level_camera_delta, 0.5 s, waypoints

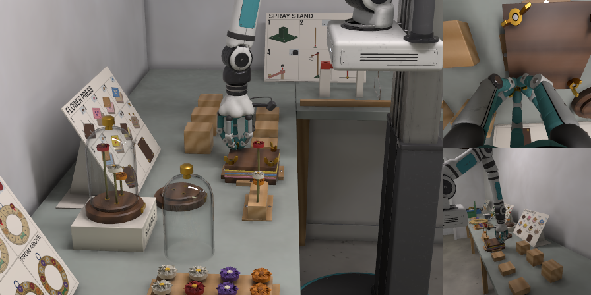R 33 660 1780, -1 100 0, -90 -1 -44, 12, tips 0 -12 145, 11 -5 145, 9 12 146, -9 12 146, -12 -5 145. Base. Camera 730, -1 35 94, 100 1 0

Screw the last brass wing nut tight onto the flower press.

R500501498499622499488t500509495i491509493m486485487r510482487l510511492 B500500500
